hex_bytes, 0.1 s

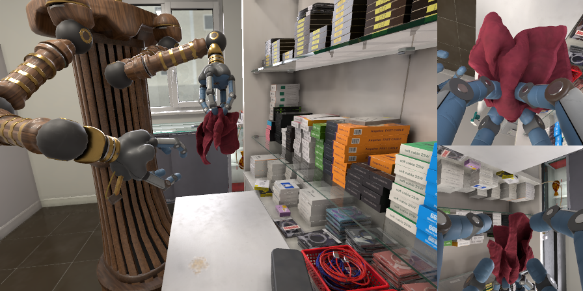R -147 206 630, 54 43 72, -38 -64 67, 71, tips 0 -45 179, 46 0 178, 0 45 178, -45 0 179. L -7 80 804, -1 88 -48, 39 44 81, 15, tips 0 18 179, 21 -2 179, -1 -18 181, -18 4 179. Camera 1273, -1 24 97, 100 4 0

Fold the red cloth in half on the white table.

7937CD83C7B283E7E5AAE8007C481A8607F381A8008528197AB80081A8037FF7FB80A837871FF8800800800800800800800800800800800800
